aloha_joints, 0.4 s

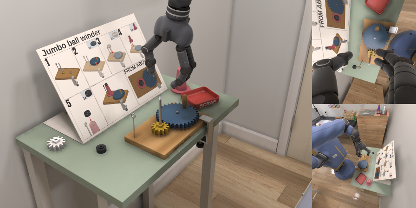R joints 146 23 -107 114 -71 38 -11, 613 9 191, 20 5 -98, -95 -24 -21, 64, tips 0 -44 177, 15 42 178, -15 42 178. Torso joints 318. Base. Camera -44 681 651, 62 -60 -51, -70 -71 -1
[2.555, 0.393, -1.870, 1.987, -1.231, 0.658, -0.197, 0.42, 0.000, -0.044, 0.177, 0.015, 0.042, 0.178, -0.015, 0.042, 0.178, 0.318, 0.000, 0.000, 0.000]

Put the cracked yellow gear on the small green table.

[2.476, 0.288, -1.918, 1.954, -1.158, 0.769, 0.230, 0.42, 0.000, -0.044, 0.177, 0.015, 0.043, 0.178, -0.015, 0.043, 0.178, 0.318, 0.000, 0.000, 0.001]
